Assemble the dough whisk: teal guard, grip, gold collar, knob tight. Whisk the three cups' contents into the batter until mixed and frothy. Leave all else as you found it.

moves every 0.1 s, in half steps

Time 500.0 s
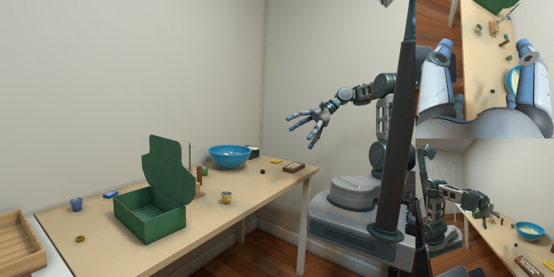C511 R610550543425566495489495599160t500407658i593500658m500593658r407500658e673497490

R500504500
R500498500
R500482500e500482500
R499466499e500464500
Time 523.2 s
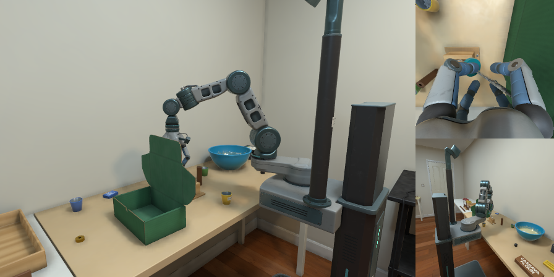C511 R462581507500600500400500498040t500471657i529500657m500529657r471500657e530493511

Rt500512500i489500500m500488500r512500500
Rt500512500i489500500m500488500r512500500
Rt500501499i498500499m500498499r502500499
Rt500504498i493500497m500493497r507500497
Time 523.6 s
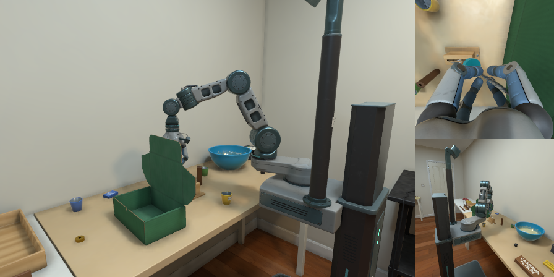C511 R462581507500600500400500498020t500480657i521500657m500519657r480500657e530493511

Rt500501500i499500500m500499500r501500500
Rt500505499i494500498m500494498r506500498
Rt500506498i492500497m500492497r508500497
Rt500507497i490500496m500490495r510500495
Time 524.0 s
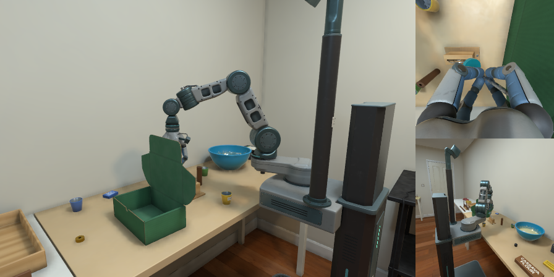C511 R462581507500600500400500498008t500486655i514500655m500513655r487500655e530493511

Ri493500497
R501502501r506500497
R504498504i494500497
R507496507
R510494509
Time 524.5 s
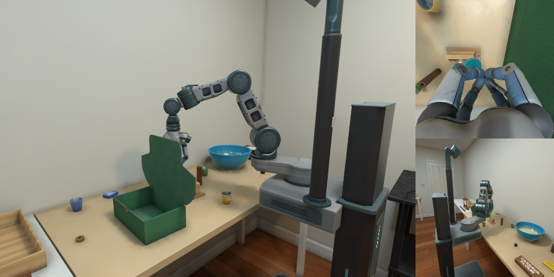C511 R463581508500600500400500498007t500487655i514500655m500513655r488500654e531493511

R512492511
R513492512
R513492515
R515492516r505500498
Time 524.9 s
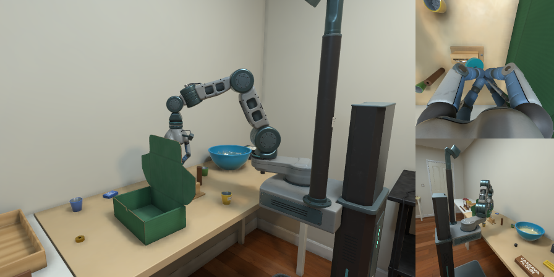C511 R465578511500600500400500498006t500487655i513500655m500512654r488500654e533492513

R516492518
R518492516499500499500
R516494518
R518496519t500501500i498500499m500498500r501500500
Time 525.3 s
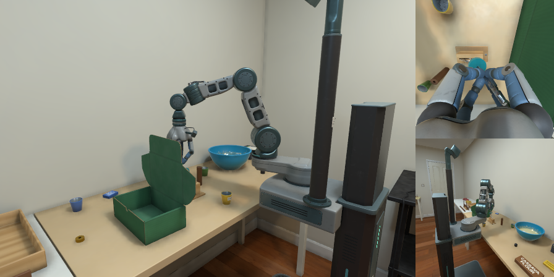C511 R469576514500600500400500498005t500487655i513500654m500512654r489500654e537490515

R518496519
R518496516t500502499i496500498m500496498r503500498
R516496518i495500497m500494497r505500497
R516498518t500503498
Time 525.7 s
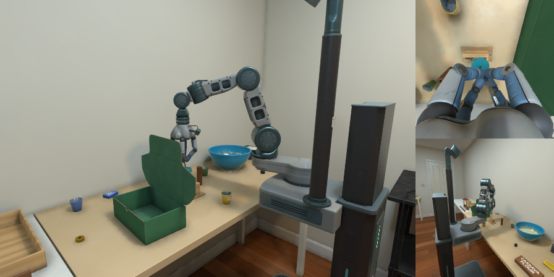C511 R472575518500600500400500498005t500487655i513500654m500512654r489500654e541489517

R516498518i495500498r505500498
R515498516t500503499
R515498516
R515500513
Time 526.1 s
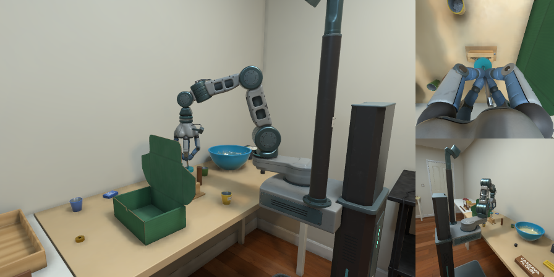C511 R475574521500600499400500498004t500488655i512500654m500511654r489500655e544488518

R513500512
R513502512
R510502512i496500498m500496498
R509502511
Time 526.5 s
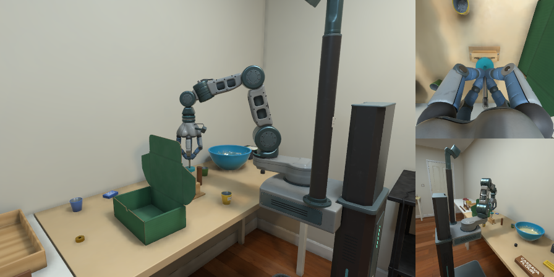C511 R478574524500600499400500498004t500488655i512500654m500511654r489500655e546488519

R506502508t500502499r504500498
R506502505i497500499m500497499
R504502504
hold
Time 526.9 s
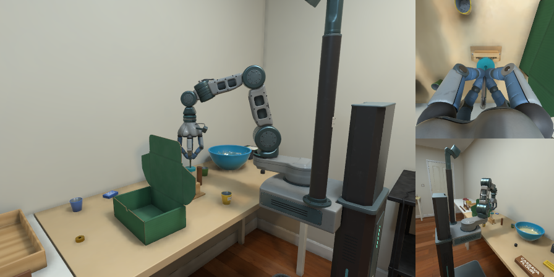C511 R479574525500600499400500498005t500488655i513500655m500511655r489500655e547488520

hold
Rr503500498
Ri498500499m500498499
hold
Rt500501499
hold
Ri499500499m500499499r502500499
Rt500501500i499500500m500500501r500500501
Rt500499500i501500500m500501500r499500500
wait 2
R498502496
R497502494503500500500
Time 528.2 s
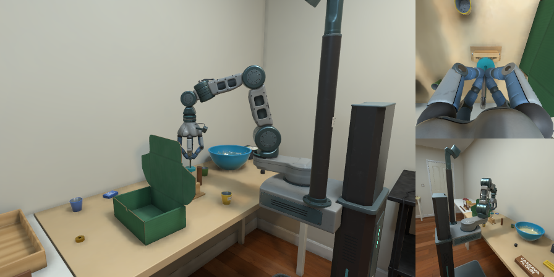C511 R479574524500600500400500498008t500486655i514500655m500513655r487500655e547488520

R495502493
R494502495
R494502495
R496504496
